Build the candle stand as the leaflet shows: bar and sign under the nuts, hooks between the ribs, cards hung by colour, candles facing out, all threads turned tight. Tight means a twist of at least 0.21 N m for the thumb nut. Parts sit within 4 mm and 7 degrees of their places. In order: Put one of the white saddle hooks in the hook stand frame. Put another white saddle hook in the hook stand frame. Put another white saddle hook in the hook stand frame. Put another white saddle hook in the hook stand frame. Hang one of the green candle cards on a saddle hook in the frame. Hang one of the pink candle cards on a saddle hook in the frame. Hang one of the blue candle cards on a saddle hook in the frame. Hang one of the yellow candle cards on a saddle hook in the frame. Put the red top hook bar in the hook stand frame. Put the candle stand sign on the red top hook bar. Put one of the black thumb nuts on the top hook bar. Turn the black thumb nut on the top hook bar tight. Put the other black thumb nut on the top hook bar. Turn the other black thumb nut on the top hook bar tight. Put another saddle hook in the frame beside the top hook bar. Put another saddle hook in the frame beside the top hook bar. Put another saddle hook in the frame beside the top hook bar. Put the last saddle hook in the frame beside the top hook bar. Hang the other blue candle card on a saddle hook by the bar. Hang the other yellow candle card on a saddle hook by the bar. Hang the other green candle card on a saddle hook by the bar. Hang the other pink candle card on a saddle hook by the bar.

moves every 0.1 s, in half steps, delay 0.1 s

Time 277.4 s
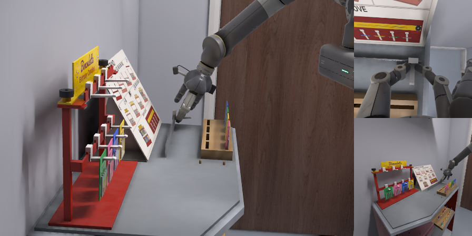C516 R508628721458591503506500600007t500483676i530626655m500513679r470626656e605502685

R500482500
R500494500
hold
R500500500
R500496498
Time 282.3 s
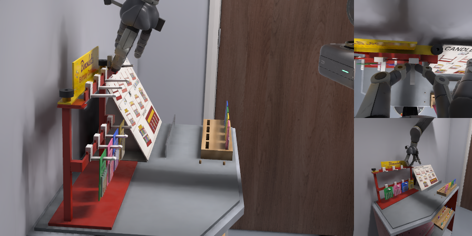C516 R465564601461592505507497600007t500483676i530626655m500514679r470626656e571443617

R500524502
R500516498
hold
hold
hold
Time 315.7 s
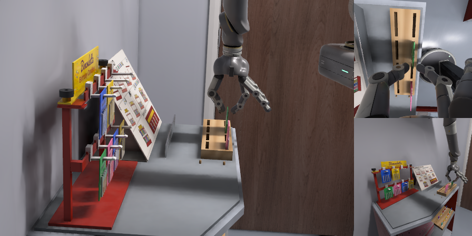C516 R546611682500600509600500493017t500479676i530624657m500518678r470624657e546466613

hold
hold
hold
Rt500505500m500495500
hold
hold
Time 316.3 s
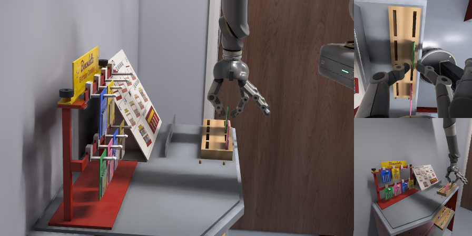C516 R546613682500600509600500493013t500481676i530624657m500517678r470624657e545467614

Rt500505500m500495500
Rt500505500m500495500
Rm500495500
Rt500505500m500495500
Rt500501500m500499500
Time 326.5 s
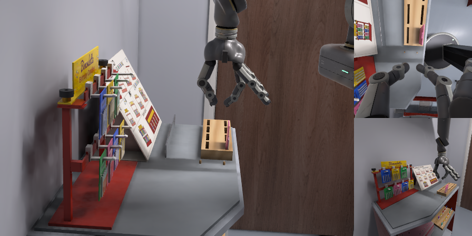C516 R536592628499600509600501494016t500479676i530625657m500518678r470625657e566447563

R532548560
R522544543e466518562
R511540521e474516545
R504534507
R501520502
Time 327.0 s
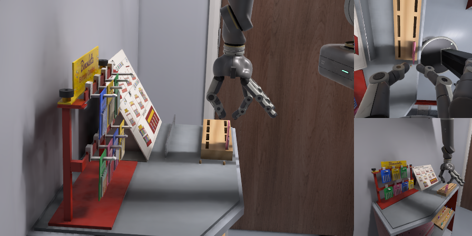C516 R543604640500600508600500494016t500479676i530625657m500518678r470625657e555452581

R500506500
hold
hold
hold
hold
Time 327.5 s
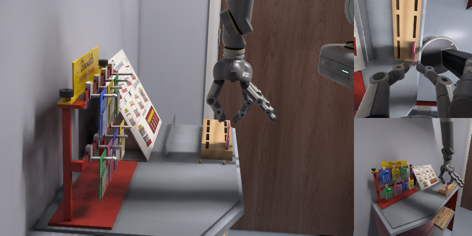C516 R543606640500600509600501494016t500479676i530625657m500518678r470625657e553453583

hold
hold
hold
R502514499
R504528499
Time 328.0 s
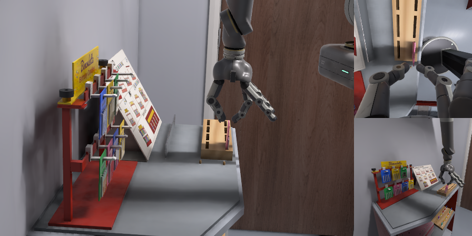C516 R543606640500600509600501494016t500479676i530625657m500518678r470625657e553453583

R502534499500500498500
R500530500
R500518498
hold
hold
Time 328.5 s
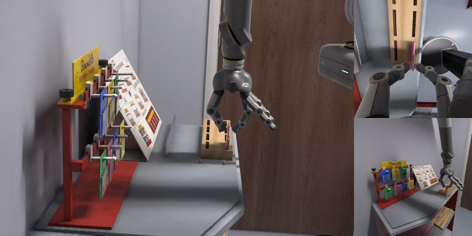C516 R544613640501600509600500493016t500479676i530625657m500518678r470625657e549458586

hold
Rt500505499m500496500
Rt500506499m500495500
Rt500506500
Rt500505500m500495500
Rt500505500m500495500
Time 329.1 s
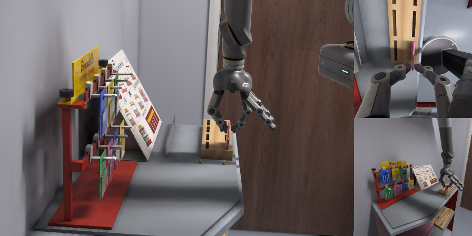C516 R544613640501600509600500494007t500483676i530625657m500514678r470625657e549458586

Rt500505500m500495500
R500496502t500505500m500495500
R500480500t500502499i500499501m500496498r500499501
R500464500t500505497i500495504m500491495r500495504
R500456498t500508495i500493506m500486492r500493506
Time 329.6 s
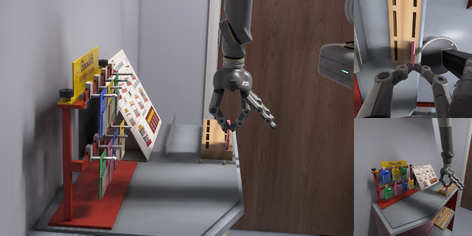C516 R544611640501600509600500494000t500488676i530625657m500510679r470625657e550457585

R502458499i500493506r500493506
R500476500t500509496i500492506m500486494r500492506
Ri500492506m500487495r500492506
Ri500492506r500492506
R500500500i500492505r500492505
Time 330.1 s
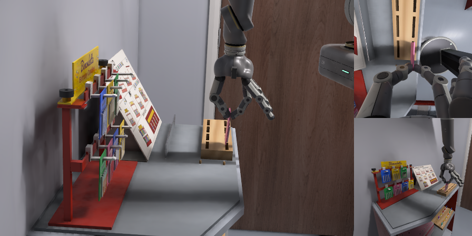C516 R544603640501600509600500493000t500488675i530614665m500509677r470614665e555452581

R500496500i500492505r500492505
R498482500i500492505r500493504
R496464499i500492504r500492504
R490436498
R481416495500500502500i500496502r500494503
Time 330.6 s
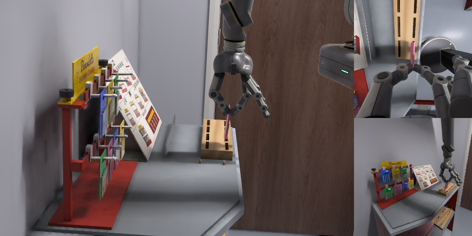C516 R543599640501600509600500494000t500488675i530603673m500509677r470603672e558450578

R465410485501500504500i500495502r500494503
R449416473500502508500
R432434460501502511500
R419450453501502513500
R410462447502502515500
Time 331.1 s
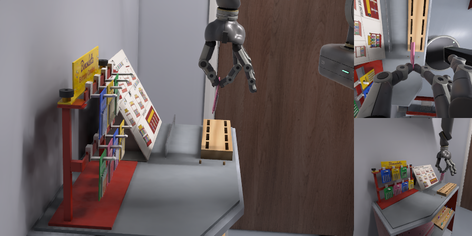C516 R532577634494599509600506493000t500488675i530595676m500509677r470595676e573441566

R409468444502502517500
R411474443500502515500
R414478441501502513500
R416482440501500513500
R422486439500500510500e497516472
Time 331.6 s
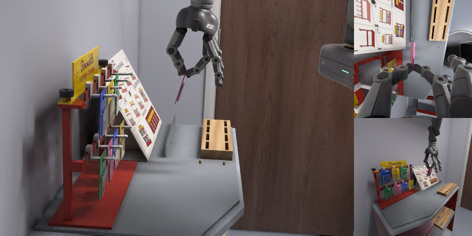C516 R507568619482598511598519491000t500488675i530595676m500509677r470595676e577443554

R427490438500500508500e493520471
R429494437500500506500
R433498438
R440500442
R456500454
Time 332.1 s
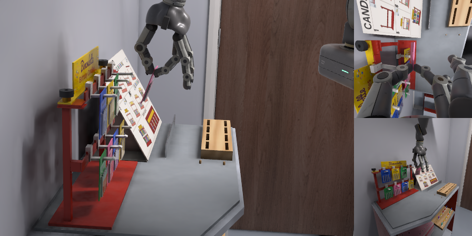C516 R487566601476596512596525490000t500488675i530595676m500509677r470595676e574451545

R469500467
R485500484
R497500495500500502500
hold
R500500502
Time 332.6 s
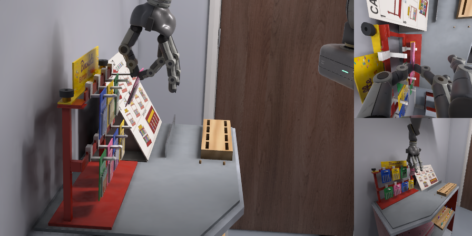C516 R479566593476596512596525490000t500488675i530595676m500509677r470595677e572455540

hold
hold
hold
hold
R490500500501502502500
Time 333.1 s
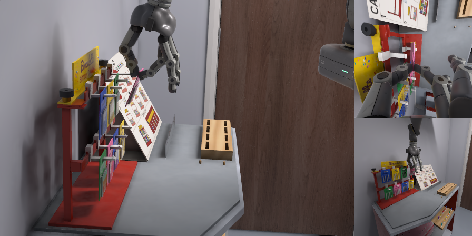C516 R479566594476596512596526490000t500488675i530595676m500509677r470595677e572455541

R480500499505502503500
R471500499505502503500
R469500500
R470502503
R472504503
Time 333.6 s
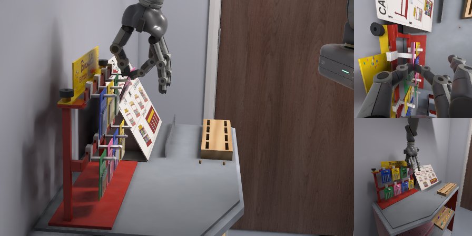C516 R473566593474595515595528489000t500488675i530595676m500509677r470595677e569459539

R475504502
R479502501
R487502501
hold
hold
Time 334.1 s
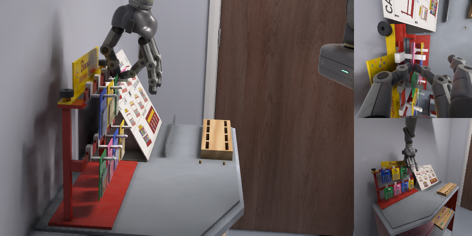C516 R467567594474595515595528490000t500488675i530595676m500509677r470595677e565462540

hold
R500500498501500502500t500504498m500493497
R500500500501500504500t500501500m500499500
R502500500501500504500t500498500m500501500
R502500500501500504500t500497500m500503500
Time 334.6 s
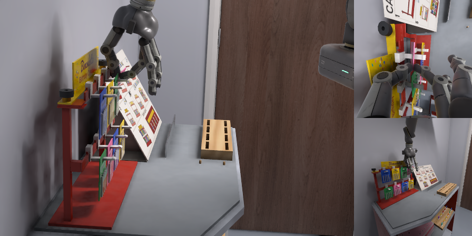C516 R467567594472595515595530490000t500488675i530595676m500510678r470595677e565462539

Rt500496500m500504500
Rt500493500i500508496m500507500r500509496
Ri500517491r500517491
Ri500517491r500518489
Ri500516490m500502500r500514490
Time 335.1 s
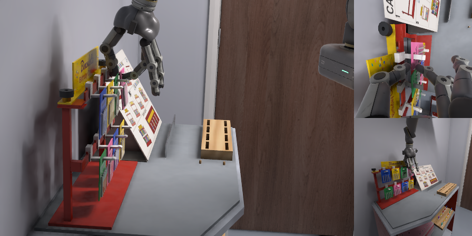C516 R467567594470594515594531490011t500482675i530606671m500517678r470606671e566462539

Rt500497501i500514489r500512491
Rt500496501i500511491m500501500r500512491
hold
Ri500504497
R498488500t500495502r500501499
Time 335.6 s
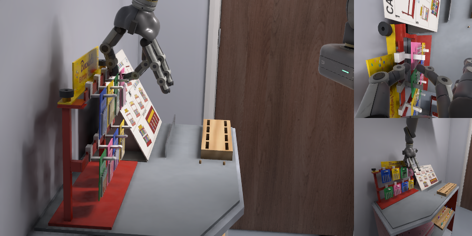C516 R468567594470594515594531490014t500481675i530623658m500518678r470624658e566461539

R498474500499500498500i500501499
R500464500499500496500t500495502
R503462503500500494500t500498501r500501499
R516470500t500501499i500503497
R531478500t500502499
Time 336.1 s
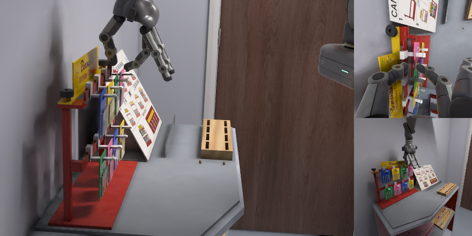C516 R468560594473595515595528490018t500477677i530622660m500518678r470624657e568459540

R546478497
R557478496
R550480496t500501500
R535486499
R518494501
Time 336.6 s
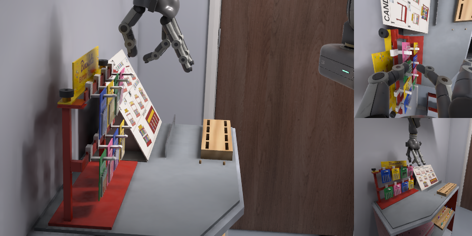C516 R481554593473595515595529490017t500479676i530622659m500518678r470625657e579452539

hold
hold
hold
hold
R500500500
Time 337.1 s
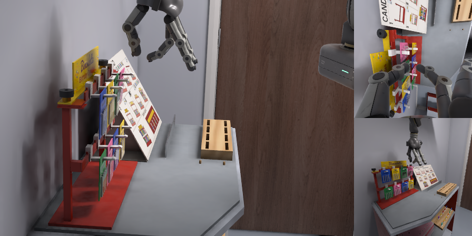C516 R482553593473595515595528490016t500479676i530622659m500518678r470625657e581450539

hold
Rt500499500m500501500
R509500498t500491500m500509500
R523500498497500503500t500483500m500518500
R539500500495498505500t500478500m500522500
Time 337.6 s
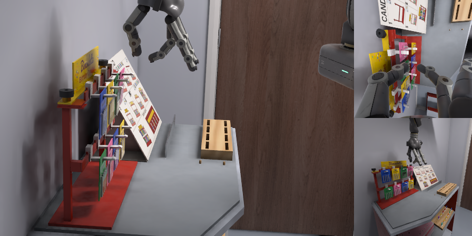C516 R484554593473595515595528490024t500475676i530622659m500522678r470625657e581450539

R552498499492498506500m500517500
R556500498492500508500
R558500498492500508500
R559500496492500506500e555456543
R558500498490500506500e555460545
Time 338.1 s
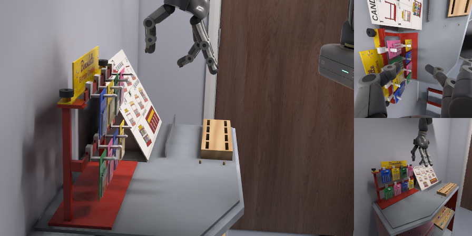C516 R496554592467594508593534488062t500456676i530622659m500542678r470625657e595440545

R549500500493500504500e548468539
R540500498495500503500e539476533
R523500498e524486518
R510500500498500501500e509496504
Re500500498
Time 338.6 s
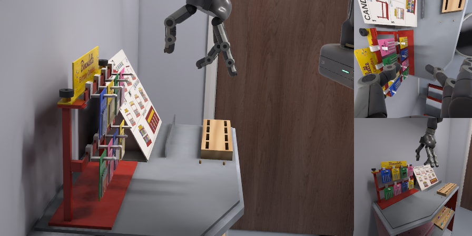C516 R509553592462593502592538486063t500456676i530623659m500542678r470625657e606431555

hold
hold
hold
hold
hold
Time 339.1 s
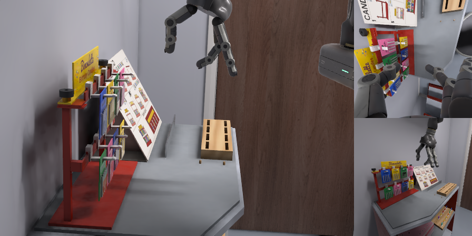C516 R509553592462593502592538486063t500456676i530623659m500542678r470625657e607431555

hold
hold
hold
hold
hold
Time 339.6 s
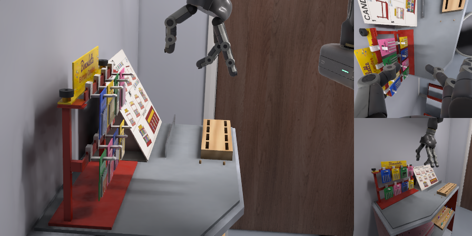C516 R509553592462593502592538486063t500456676i530623659m500542678r470625657e607431555

hold
hold
hold
hold
hold
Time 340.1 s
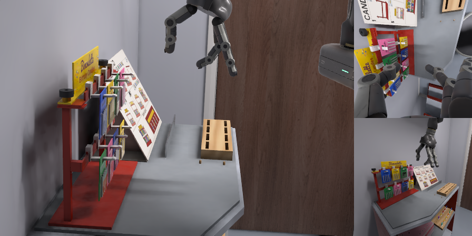C516 R509553592462593502592538486063t500456676i530623659m500542678r470625657e607431555

hold
hold
hold
hold
hold
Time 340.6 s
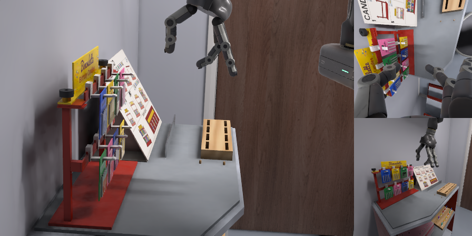C516 R509553592462593502592538486063t500456676i530623659m500542678r470625657e607431555

done
